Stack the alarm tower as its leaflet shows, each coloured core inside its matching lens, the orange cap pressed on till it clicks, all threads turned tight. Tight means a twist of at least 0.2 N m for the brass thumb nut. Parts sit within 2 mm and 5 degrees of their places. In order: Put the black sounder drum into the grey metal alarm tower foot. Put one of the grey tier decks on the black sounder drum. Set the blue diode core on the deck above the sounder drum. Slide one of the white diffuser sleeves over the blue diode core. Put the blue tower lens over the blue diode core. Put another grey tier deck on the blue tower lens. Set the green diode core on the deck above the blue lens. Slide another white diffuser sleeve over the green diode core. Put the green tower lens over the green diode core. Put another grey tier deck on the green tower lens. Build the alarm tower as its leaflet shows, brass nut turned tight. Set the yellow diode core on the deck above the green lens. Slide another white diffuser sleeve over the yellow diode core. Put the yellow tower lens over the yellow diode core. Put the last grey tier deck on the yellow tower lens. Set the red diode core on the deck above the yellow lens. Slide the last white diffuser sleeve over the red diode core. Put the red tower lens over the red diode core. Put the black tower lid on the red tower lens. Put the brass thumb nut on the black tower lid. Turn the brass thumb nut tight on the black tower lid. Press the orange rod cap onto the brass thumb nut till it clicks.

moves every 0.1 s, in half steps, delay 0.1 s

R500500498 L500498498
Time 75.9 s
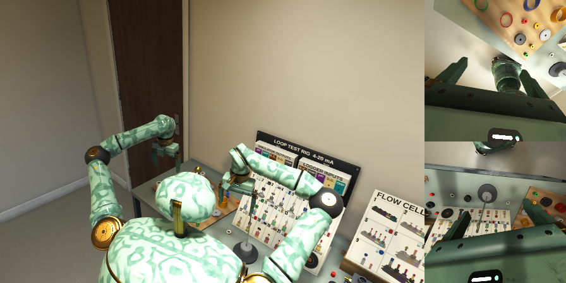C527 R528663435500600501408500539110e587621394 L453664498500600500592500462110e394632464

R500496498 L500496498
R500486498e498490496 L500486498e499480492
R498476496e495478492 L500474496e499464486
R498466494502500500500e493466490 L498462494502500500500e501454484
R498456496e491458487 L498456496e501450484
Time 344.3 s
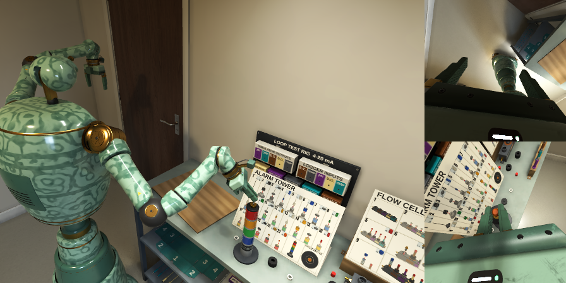C527 R547656440566574491486500401014e458648409 L337609618500600501592500460110e283572573

hold
R500504500
R502510500
R502512500
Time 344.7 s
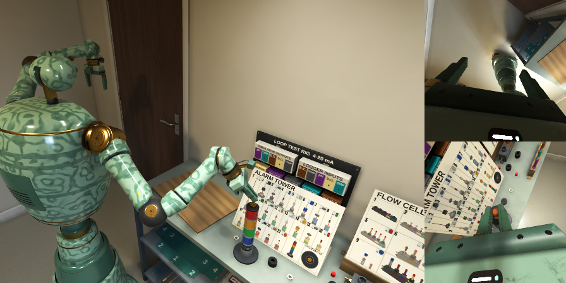C527 R547657440566574490486500401014e458648409 L337609618500600501592500460110e283572573

R500514500
R498514500
R498514500
R500514498
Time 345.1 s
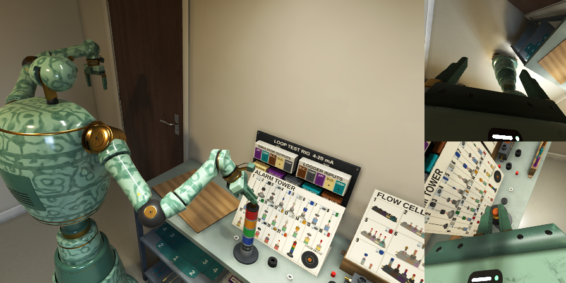C527 R548659440566574491486500401014e457649409 L337609618500600501592500460110e283572573

R500516498
R500522498
R500526498
hold
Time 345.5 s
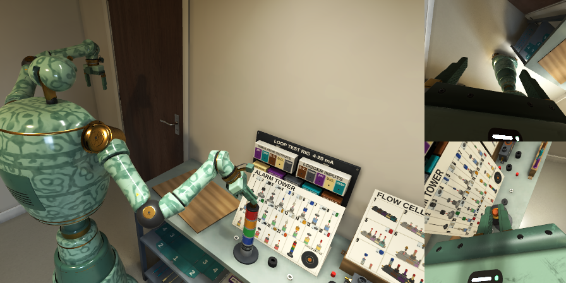C527 R547660440568573491486500401014e456650409 L336609618500600501592500460110e283572573

hold
R500522498
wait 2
R500516498
R500510498
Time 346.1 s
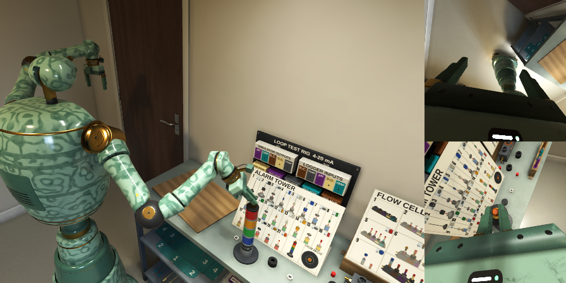C527 R547660441568573491486500401014e456650408 L336609618500600501592500460110e283572573

R500502498
R500498498
R500496498
hold
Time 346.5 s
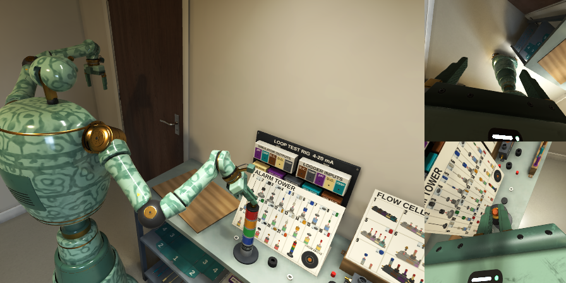C527 R548660441566575491486500401014e456650409 L337609618500600501592500460110e283572573

hold
R500496498500500498516
hold
hold
hold
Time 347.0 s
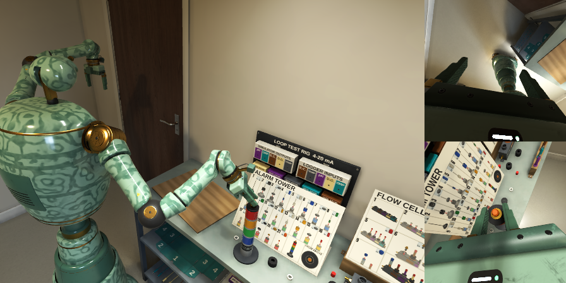C527 R548660440566574491486500401030e456650409 L337609618500600501592500460110e283572573

R490496503
R474490504
R450480507500500500530
R423470511
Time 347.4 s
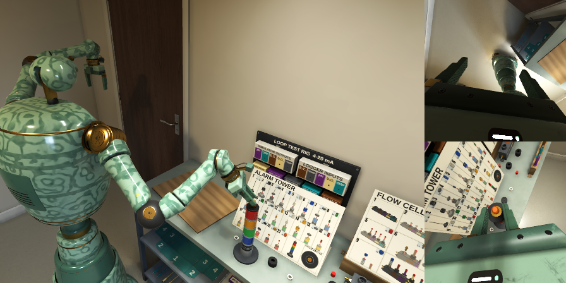C527 R545659441567574491486500401030e455650408 L337609618500600501592500460110e283572573

R405462514e471512486
R399460514
R411464512
R436474508
